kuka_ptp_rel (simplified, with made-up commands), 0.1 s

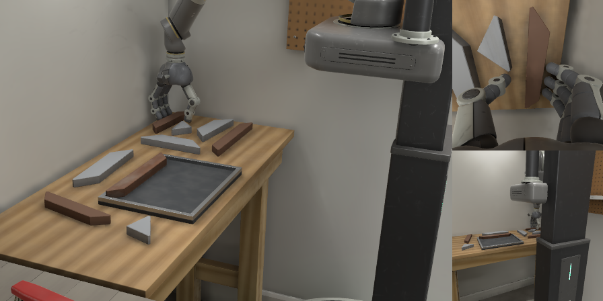R joints 14 84 -29 52 22 60 -53, 687 -315 34, 0 0 -100, 99 -11 0, 67, tips 0 -46 176, 30 44 178, 0 44 178, -30 44 178. Torso joints 883. Camera -153 1428 639, 33 -87 -35, -93 -36 3

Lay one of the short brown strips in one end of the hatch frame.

GRIP(68.1)
